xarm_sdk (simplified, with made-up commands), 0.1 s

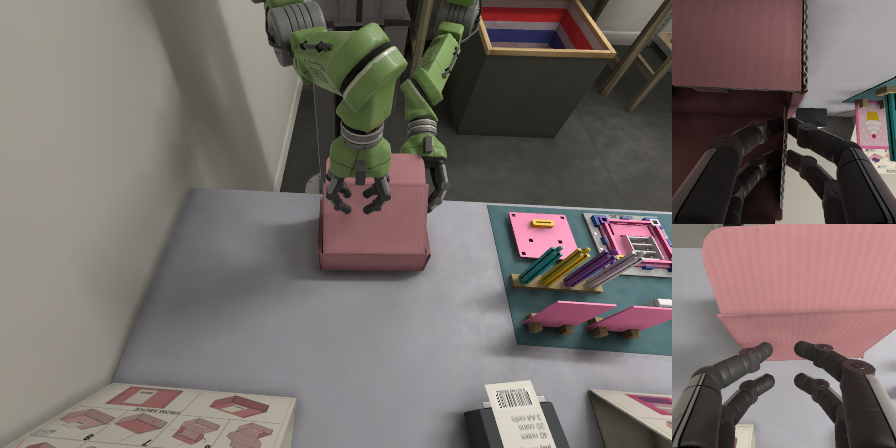R 509 -43 187, 0 0 -100, 7 100 0, 20, tips 18 -18 147, 18 18 147, -18 18 147, -18 -18 147. L 478 99 112, 89 -5 -45, 5 100 -1, 0, tips 19 7 146, 18 -6 147, -18 -7 146, -18 6 146. Base. Camera 870 -87 661, -55 1 -84, 3 100 -1
right.set_servo_cartesian([509.2, -42.8, 187.5, 180.0, 0.1, 176.2])
right.set_gripper_position(136)
right.move_thumb(18.1, -18.1, 146.8)
right.move_index(18.4, 18.1, 146.8)
right.move_middle(-18.4, 18.0, 146.6)
right.move_ring(-18.4, -18.0, 146.6)
left.set_servo_cartesian([477.9, 98.8, 112.2, -178.2, 63.1, 178.8])
left.set_gripper_position(0)
left.move_thumb(18.6, 7.1, 146.2)
left.move_index(18.4, -6.3, 146.7)
left.move_middle(-18.4, -7.1, 145.9)
left.move_ring(-18.4, 6.3, 145.9)
base.move(0.0, 0.0, 0.0)

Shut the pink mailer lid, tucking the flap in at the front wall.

right.set_servo_cartesian([507.2, -43.1, 170.0, 180.1, 0.1, 176.1])
right.set_gripper_position(133)
right.move_thumb(18.1, -17.6, 146.8)
right.move_index(18.4, 17.7, 146.8)
right.move_middle(-18.4, 17.6, 146.6)
right.move_ring(-18.4, -17.6, 146.6)
left.set_servo_cartesian([477.9, 99.3, 111.4, -177.6, 62.9, 179.5])
left.move_thumb(19.2, -6.8, 139.2)
left.move_index(17.4, 10.9, 138.6)
left.move_middle(-18.4, 12.3, 135.6)
left.move_ring(-18.4, -11.3, 136.6)
base.move(-0.1, 0.0, 0.0)
